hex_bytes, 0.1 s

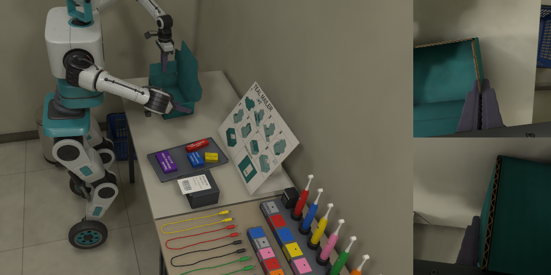R 14 1163 1548, 77 53 37, -41 -4 91, 10. L -122 1066 1747, 0 100 1, -41 -1 91, 2. Base. Camera 1997, 6 65 76, 100 -9 0

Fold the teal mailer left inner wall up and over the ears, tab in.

8017FE806800800800F417FE8437B284D802802D9B800800800
